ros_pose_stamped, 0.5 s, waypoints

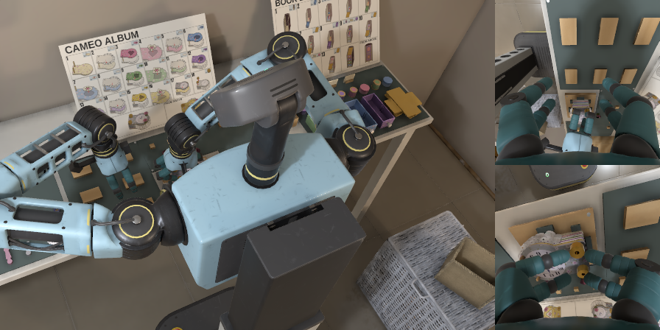R 360 28 54, 13 -3 -99, 20 98 0, 17, tips 19 -17 109, 19 16 109, -19 16 109, -19 -16 109. L 349 188 140, 0 -18 -98, 100 -1 0, 70, tips 19 43 131, 19 -43 131, -19 -43 131, -19 43 131. Base. Camera -371 351 1204, 48 -36 -80, -46 -88 12
right_pose: {position: {x: 0.3597, y: 0.0276, z: 0.0539}, orientation: {x: 0.103, y: 0.992, z: -0.006, w: 0.068}}
right_gripper: {position: 0.0166}
right_thumb: {thumb_x: 0.0186, thumb_y: -0.0165, thumb_z: 0.1090}
right_index: {index_x: 0.0186, index_y: 0.0163, index_z: 0.1091}
right_middle: {middle_x: -0.0186, middle_y: 0.0162, middle_z: 0.1092}
right_ring: {ring_x: -0.0186, ring_y: -0.0162, ring_z: 0.1088}
left_pose: {position: {x: 0.3492, y: 0.1881, z: 0.1397}, orientation: {x: 0.708, y: 0.701, z: -0.062, w: 0.062}}
left_gripper: {position: 0.0698}
left_thumb: {thumb_x: 0.0185, thumb_y: 0.0430, thumb_z: 0.1313}
left_index: {index_x: 0.0186, index_y: -0.0430, index_z: 0.1313}
left_middle: {middle_x: -0.0186, middle_y: -0.0428, middle_z: 0.1313}
left_ring: {ring_x: -0.0186, ring_y: 0.0427, ring_z: 0.1313}
base: {forward: 0.0000, left: 0.0000, turn_left: 0.000}

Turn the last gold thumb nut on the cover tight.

right_pose: {position: {x: 0.3600, y: 0.0286, z: 0.0538}, orientation: {x: 0.074, y: 0.995, z: -0.008, w: 0.070}}
right_gripper: {position: 0.0074}
right_thumb: {thumb_x: 0.0186, thumb_y: -0.0115, thumb_z: 0.1090}
right_index: {index_x: 0.0186, index_y: 0.0113, index_z: 0.1091}
right_middle: {middle_x: -0.0186, middle_y: 0.0113, middle_z: 0.1092}
right_ring: {ring_x: -0.0186, ring_y: -0.0112, ring_z: 0.1088}
left_pose: {position: {x: 0.3492, y: 0.1882, z: 0.1397}, orientation: {x: 0.708, y: 0.701, z: -0.062, w: 0.062}}
left_gripper: {position: 0.0697}
left_thumb: {thumb_x: 0.0185, thumb_y: 0.0428, thumb_z: 0.1313}
left_index: {index_x: 0.0186, index_y: -0.0434, index_z: 0.1317}
left_middle: {middle_x: -0.0186, middle_y: -0.0431, middle_z: 0.1312}
left_ring: {ring_x: -0.0186, ring_y: 0.0426, ring_z: 0.1313}
base: {forward: -0.0001, left: 0.0000, turn_left: 0.000}
